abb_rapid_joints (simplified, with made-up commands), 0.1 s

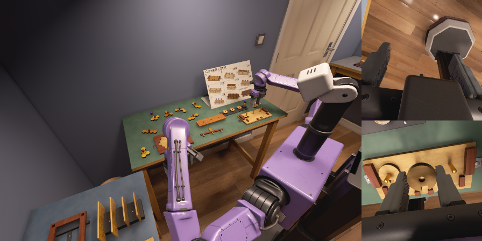R joints 154 75 41 105 64 122 1, 444 -407 85, 1 -1 -100, -31 -95 0, 42. L joints 166 78 52 115 10 -160 110, 350 360 192, 0 0 -100, 0 -100 0, 94. Torso joints 603. Base. Camera 32 585 748, 62 -48 -63, -65 -75 -7
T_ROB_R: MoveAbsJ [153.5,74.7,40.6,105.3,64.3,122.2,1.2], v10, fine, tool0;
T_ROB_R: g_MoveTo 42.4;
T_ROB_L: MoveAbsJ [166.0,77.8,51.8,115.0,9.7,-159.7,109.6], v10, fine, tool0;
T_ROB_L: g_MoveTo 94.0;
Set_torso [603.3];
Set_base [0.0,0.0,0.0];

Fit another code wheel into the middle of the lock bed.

T_ROB_R: MoveAbsJ [151.1,76.7,43.2,108.7,62.7,123.1,8.8], v150, fine, tool0;
T_ROB_R: g_MoveTo 32.5;
T_ROB_L: MoveAbsJ [166.0,77.7,51.9,114.9,9.8,-159.7,109.5], v10, fine, tool0;
Set_torso [602.4];
